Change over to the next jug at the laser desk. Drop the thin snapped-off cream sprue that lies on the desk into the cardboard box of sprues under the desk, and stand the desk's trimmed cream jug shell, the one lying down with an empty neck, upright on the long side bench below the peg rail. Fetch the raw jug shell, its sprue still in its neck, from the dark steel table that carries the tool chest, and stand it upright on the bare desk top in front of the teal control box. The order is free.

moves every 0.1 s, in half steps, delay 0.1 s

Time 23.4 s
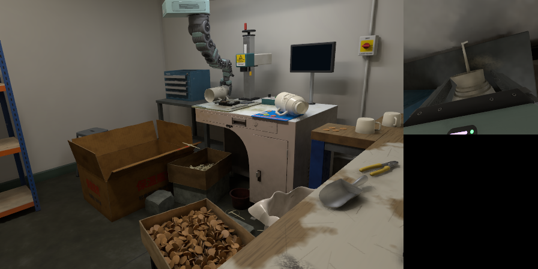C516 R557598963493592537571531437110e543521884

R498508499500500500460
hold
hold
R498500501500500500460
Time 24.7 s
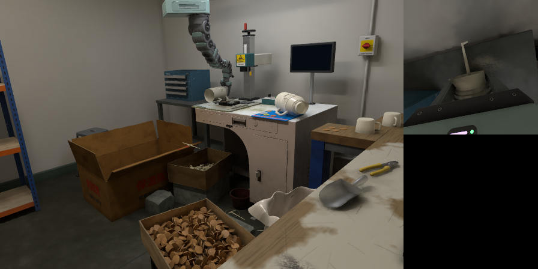C516 R557599963493592538571531437077e543521884

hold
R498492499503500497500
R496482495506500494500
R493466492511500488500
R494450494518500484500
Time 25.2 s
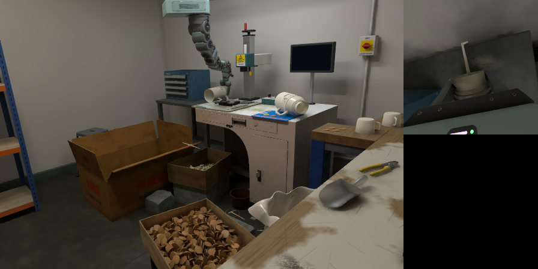C516 R556595962497591542573531438077e537526880

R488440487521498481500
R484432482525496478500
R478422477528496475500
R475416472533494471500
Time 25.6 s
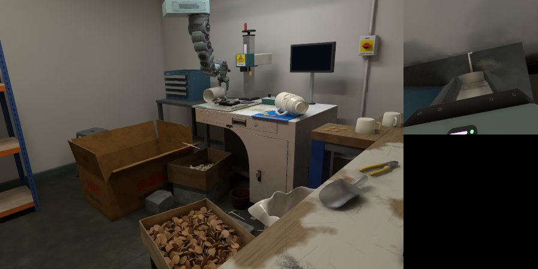C516 R553580958509582557579530446077e523535867

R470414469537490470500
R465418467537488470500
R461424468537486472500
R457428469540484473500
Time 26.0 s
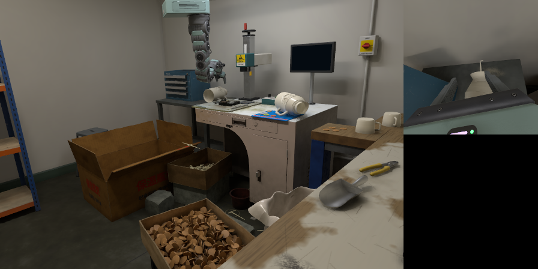C516 R546562950518561577588525460077e511543849

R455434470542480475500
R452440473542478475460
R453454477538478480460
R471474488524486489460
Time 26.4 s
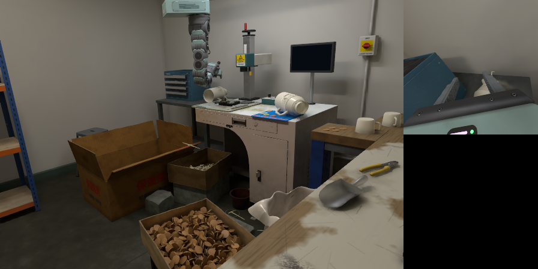C516 R535550943512533594597517482067e508551830

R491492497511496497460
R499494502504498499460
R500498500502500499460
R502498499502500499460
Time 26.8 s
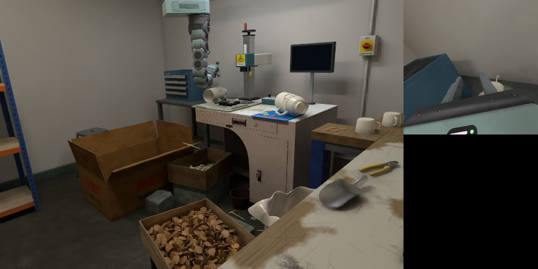C516 R535549943512530595597516483038e509553827

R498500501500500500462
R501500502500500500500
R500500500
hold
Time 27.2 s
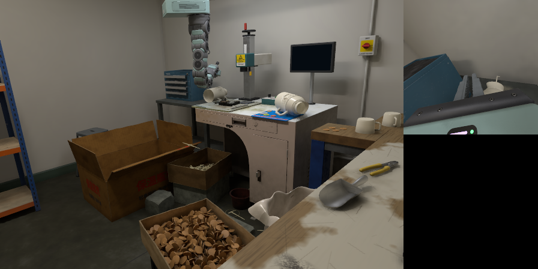C516 R535549943512530595597517483002e509553827

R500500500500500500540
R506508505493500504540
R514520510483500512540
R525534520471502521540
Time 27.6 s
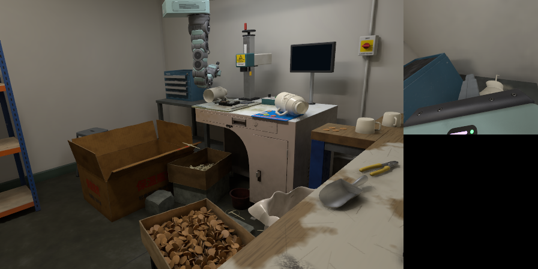C516 R537552945510538592596521481003e510551831

R534546523461506529540
R539550519455508530540
R542548514450510530540
R541544511449510530540
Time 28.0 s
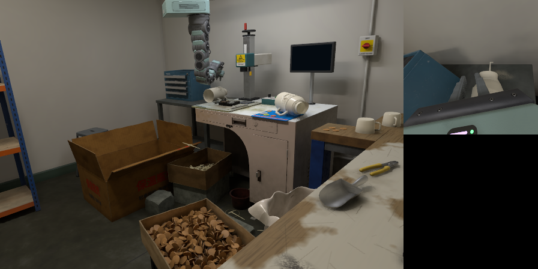C516 R544562949505563577590532469034e517542849

R540540507449510530540
R539536503450510528540
R535534498451512525540
R526526496460510519540
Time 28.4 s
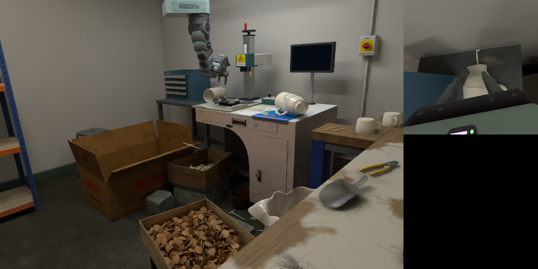C516 R553571950494588547578534447075e531528869

R518516497470508511540
R510508497483504505500
hold
R502500499
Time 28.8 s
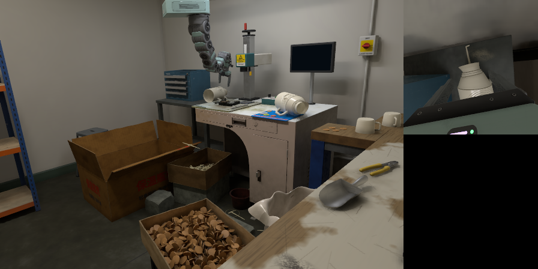C516 R554572950491592538575531442110e537521876

hold
R501502502
R498518507
R496540516
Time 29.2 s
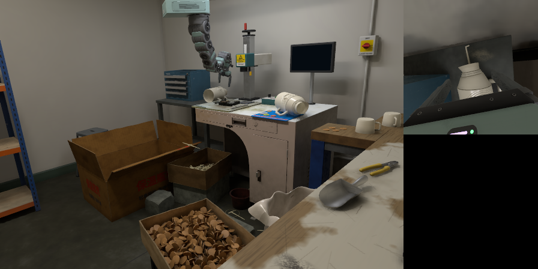C516 R554575951491592538575531442110e537522876

R496568526499500502500
R494586535
R493586531
R491572526
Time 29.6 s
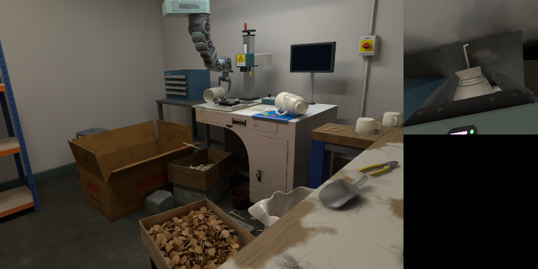C516 R553593957490593536575531442110e539524880

R496552520
R496534516
R496518507
hold
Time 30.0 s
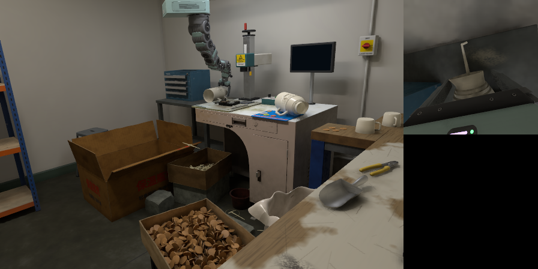C516 R552599960490592537575531442110e540524882

R500502500
R500500500500500500460
R500500500500500500460
R500500500500500500460
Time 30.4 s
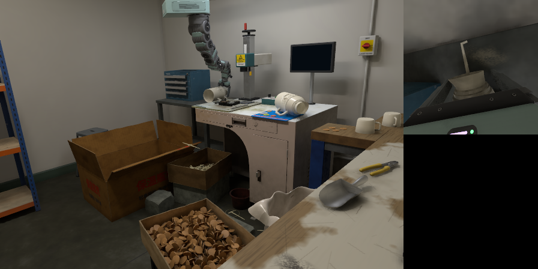C516 R552599960490592537575531442110e539525882

hold
hold
R500500500500500500460
R500500500500500500460
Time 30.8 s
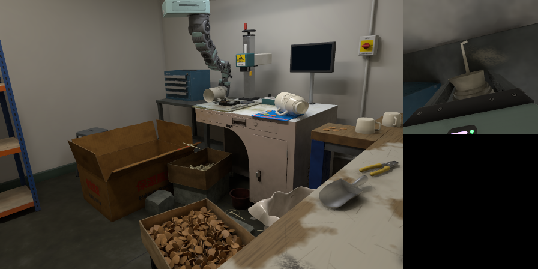C516 R552599960490592537575531442087e539525882

R500500500500500500460
R500500500500500500460
R500500500500500500490
R500500500500500500490
R500500500500500500490
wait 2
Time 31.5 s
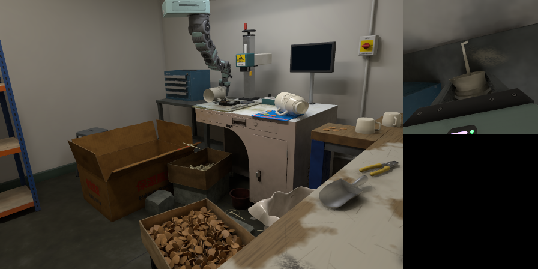C516 R552599960490592537575531442077e539525882

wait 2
R499488496505500496500
R496474495510500491500
R490460488515500487500
R490442488522498483500
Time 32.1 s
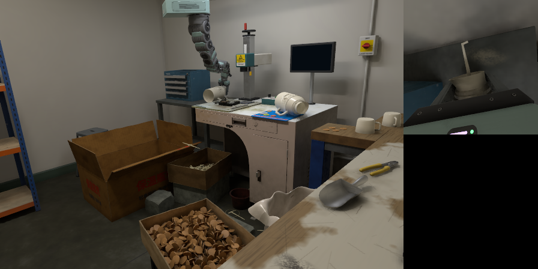C516 R551593959495590543577531444077e533529876

R485432479525498480500
R483426478528496477500
R478418475534494475500
R474410468537492472500
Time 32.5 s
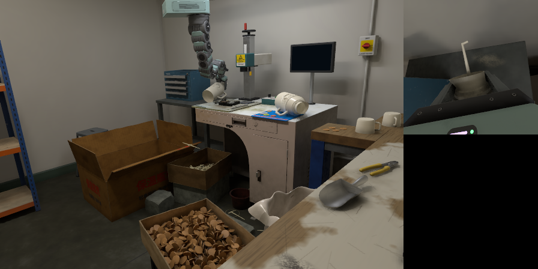C516 R547577954507579561583529453077e519538862

R466410464541490471500
R462414465544486472500
R458422467544484474500
R457430469544482474500
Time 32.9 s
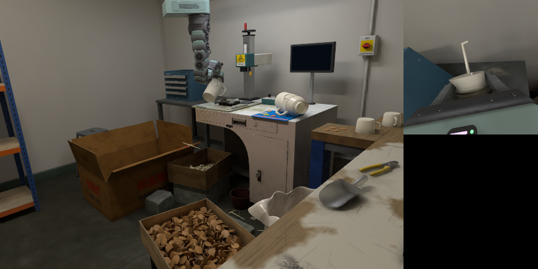C516 R540559946513555583592524470077e508546842

R454438472545478476500
R451448475544476480500
R449454478539474484500
R451456482534474488500
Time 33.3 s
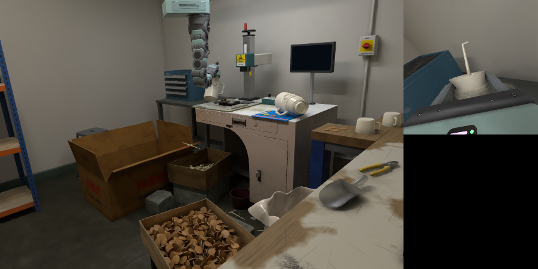C516 R529548940504526596599515492077e509554823

R454446487529472493500
R452430494524470495500
R452406502518468497500
R452386508512468498500
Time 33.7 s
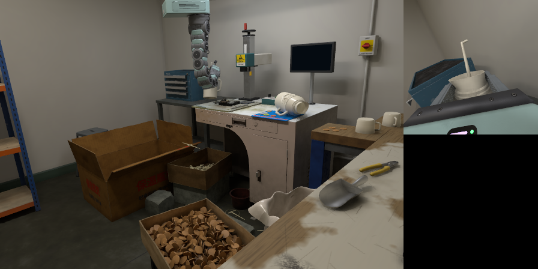C516 R519534938484510598598511515076e522553818

R462394512508472500500
R472414513504478499500
R485450507502488499500
R494478502
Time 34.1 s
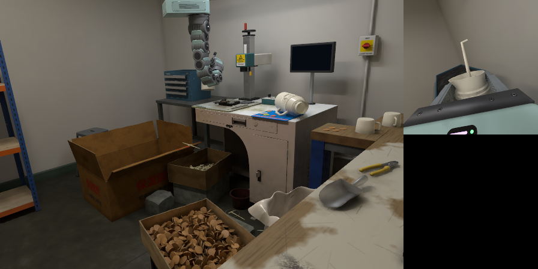C516 R513516940469506595595509530076e529546827

R498496501500498500500
hold
hold
B499497499
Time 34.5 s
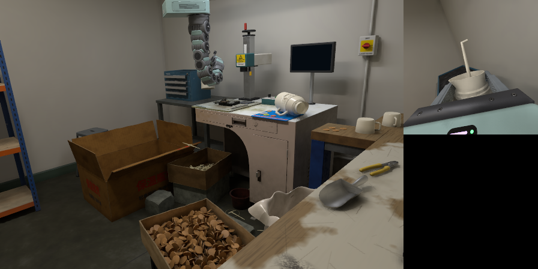C516 R513515940468506595595509531076e529546828

B497491497
B495483494
B493475492
B490468489
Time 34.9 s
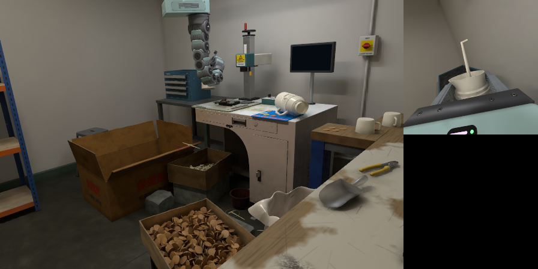C516 R515515933470506595595509529076e530546820

B488461487
B486455485
B484450483
B483445481
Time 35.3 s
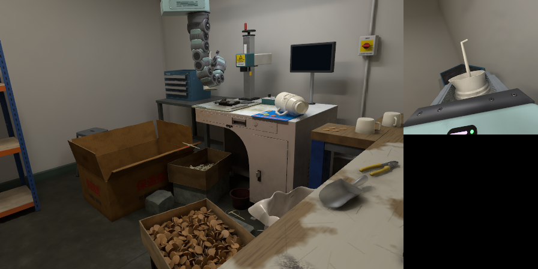C516 R521515910474506596596509525076e530546797

B482441480
B480438479
B479436478
B479435478
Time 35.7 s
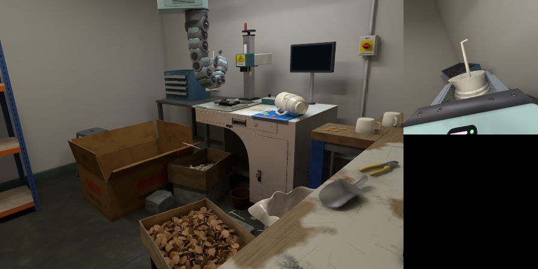C516 R527515878481506598598509519076e529546764

B480434478
B480435478
B480437479
B481440480
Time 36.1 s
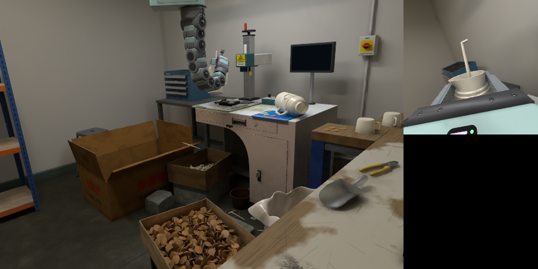C516 R531515839488506599599509511076e526546730

B482444481
B484449482
B486454484
B487459486
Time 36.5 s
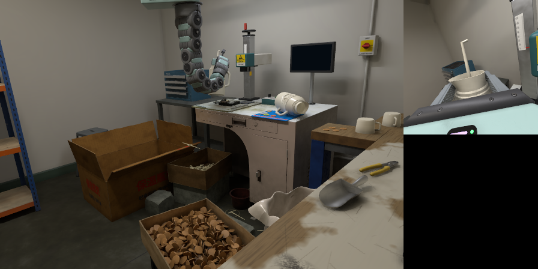C516 R533516816493506600599509506076e521546703

B489465488
B492473491
B494481493
B497489496
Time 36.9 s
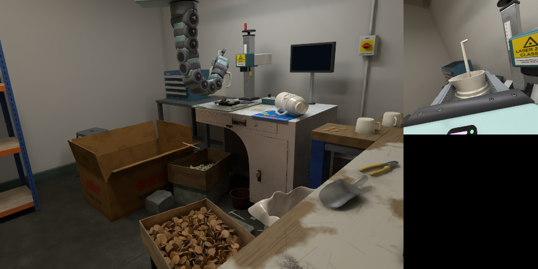C516 R533516801496506600600509503076e518546688

B499496499
hold
hold
hold
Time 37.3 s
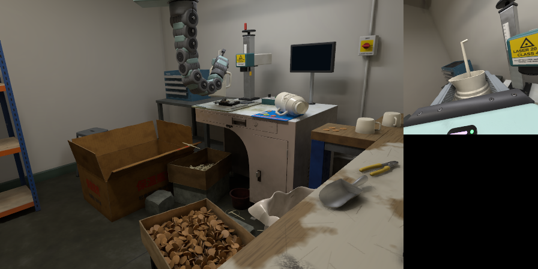C516 R533515800496506600600509503076e518546687

R503500497
R523498487502502499500
R549500475503504497500
R578506460503504497500
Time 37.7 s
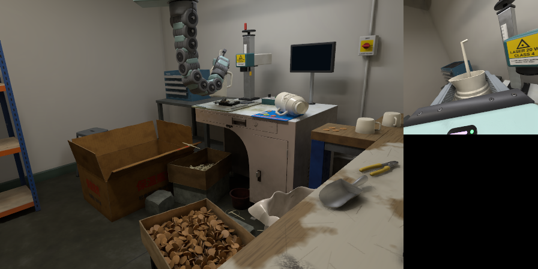C516 R538516797498505600600509502076e519546684

R598512449505506496500
R606518443506510494500
R607522440507512496500
R609520438509512495500
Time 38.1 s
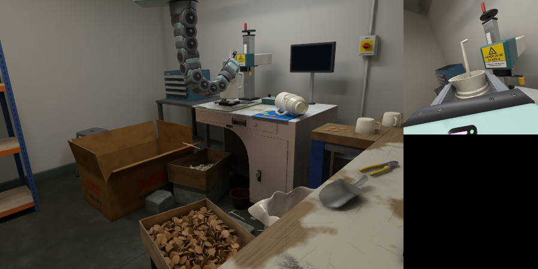C516 R560519785503500600600505497076e526548677

R610518437508514493500
R610518437510516493500
R609516438511516495500e525512480
R605522439511514495500e528512481
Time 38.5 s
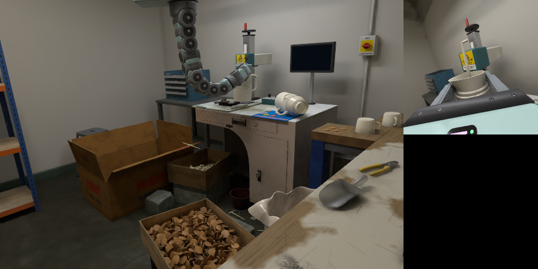C516 R586523770514489598599501487076e530552673

R597532441509514495500e525512486
R565542459505512496500e510514493
R533548479502508499500e499516498
R511542495e494514502
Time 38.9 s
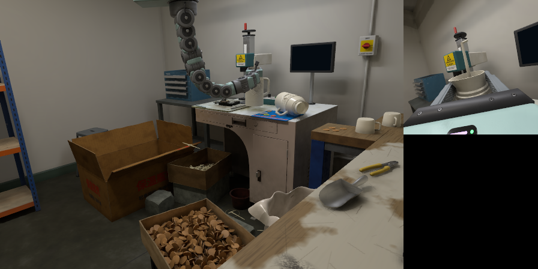C516 R598533763519484597598500480076e533555671

R502530499e496508501
R500520500
R501518502
R501512502
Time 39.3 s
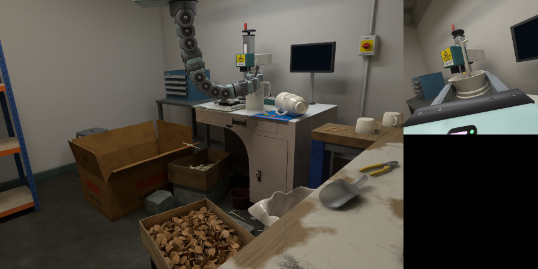C516 R598537763520485597598500480076e532557672

hold
R500502500
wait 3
R500500500500500500534
hold
hold
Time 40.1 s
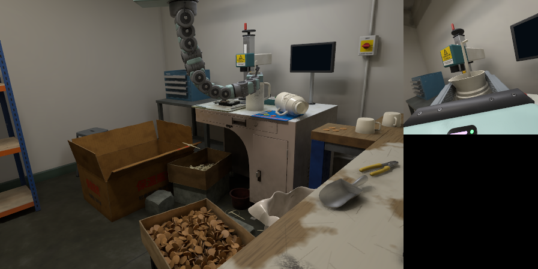C516 R598537763520485597598500480077e532557672

hold
R500498500
hold
hold
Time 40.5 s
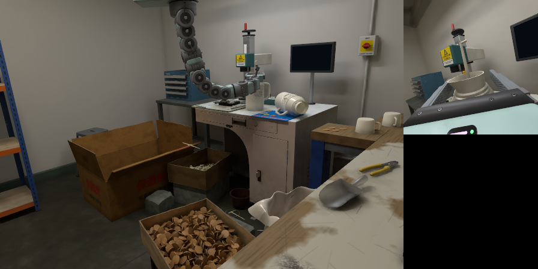C516 R598537763520485597598500480110e532557672

hold
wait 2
R496504480
R491508457
R485512431
